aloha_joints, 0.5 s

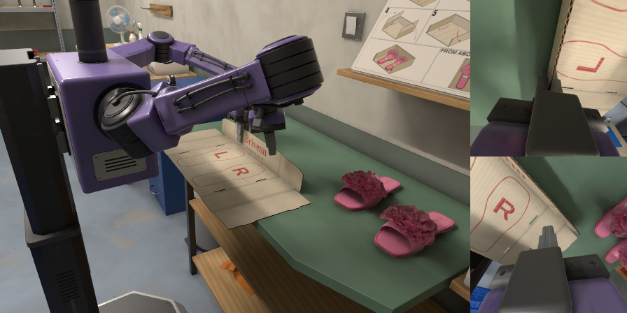R joints 123 42 58 119 -63 -80 42, 470 -138 931, 24 -1 -97, 78 -60 20, 0. L joints 103 29 65 88 -48 -89 -13, 529 121 859, -6 0 -100, -100 5 6, 6. Torso joints 698. Base. Camera -77 -839 1335, 46 77 -44, 86 -51 2
[1.793, 0.509, 1.143, 1.528, -0.841, -1.558, -0.231, 0.07, 2.149, 0.733, 1.021, 2.080, -1.104, -1.401, 0.735, 0.00, 0.698, 0.000, 0.000, 0.000]

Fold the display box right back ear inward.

[1.783, 0.507, 1.140, 1.526, -0.857, -1.544, -0.236, 0.00, 1.868, 0.698, 1.111, 1.627, -0.930, -1.525, -0.218, 0.00, 0.698, 0.000, 0.000, 0.000]
